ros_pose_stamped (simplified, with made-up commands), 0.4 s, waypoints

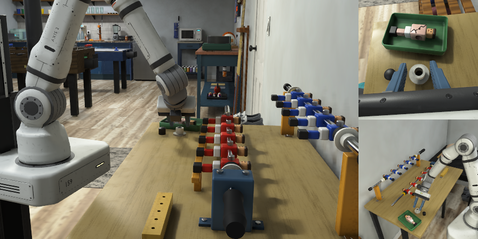R 383 256 41, -17 69 -70, 97 25 1, 41. Camera 815 -848 331, -36 91 -23, 93 37 0
pose: {position: {x: 0.3829, y: 0.2560, z: 0.0412}, orientation: {x: -0.563, y: -0.730, z: -0.241, w: 0.303}}
gripper: {position: 0.0410}

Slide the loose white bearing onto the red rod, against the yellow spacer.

pose: {position: {x: 0.3832, y: 0.2555, z: 0.0247}, orientation: {x: -0.563, y: -0.730, z: -0.241, w: 0.303}}
